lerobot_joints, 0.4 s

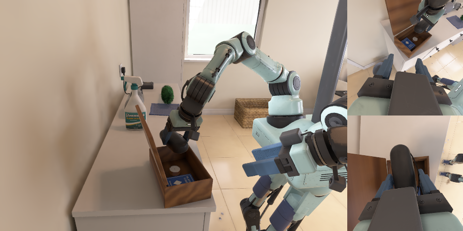R joints -31 60 14 68 -59 78 136, 474 76 133, 26 -37 -89, -94 -32 -14, 69. L joints -64 -72 -63 129 -55 50 -29, 311 320 210, 64 -51 -57, -62 -78 0, 61. Torso joints 338. Camera 532 723 503, -7 -92 -40, -100 7 2
{"right_j1.pos": -31.1, "right_j2.pos": 59.9, "right_j3.pos": 14.3, "right_j4.pos": 68.1, "right_j5.pos": -58.8, "right_j6.pos": 78.3, "right_j7.pos": 136.4, "right_grip.pos": 74, "left_j1.pos": -64.3, "left_j2.pos": -71.8, "left_j3.pos": -63.0, "left_j4.pos": 129.2, "left_j5.pos": -55.4, "left_j6.pos": 49.8, "left_j7.pos": -29.0, "left_grip.pos": 65, "t1.pos": 338.1}

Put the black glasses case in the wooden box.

{"right_j1.pos": -37.2, "right_j2.pos": 70.6, "right_j3.pos": 13.9, "right_j4.pos": 49.3, "right_j5.pos": -55.0, "right_j6.pos": 86.8, "right_j7.pos": 136.4, "right_grip.pos": 69, "left_j1.pos": -64.3, "left_j2.pos": -71.8, "left_j3.pos": -63.0, "left_j4.pos": 129.3, "left_j5.pos": -55.4, "left_j6.pos": 49.8, "left_j7.pos": -29.0, "left_grip.pos": 65, "t1.pos": 338.1}
